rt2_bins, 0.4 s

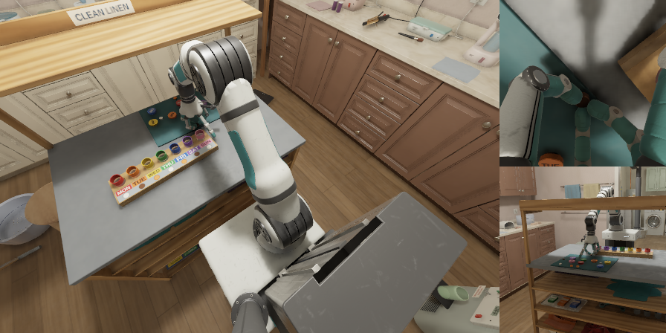R 664 -15 19, 0 0 -100, 6 100 0, 12, tips 0 -15 133, 113 -37 129, 8 11 133, -8 11 133, -113 -37 129. Base. Camera -1 147 676, 43 -30 -85, -58 -82 0

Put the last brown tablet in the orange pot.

0 116 150 163 125 131 125 255 128 130 128 122 130 133 128 128 128 129 127 128 135 130 133 128 128 128
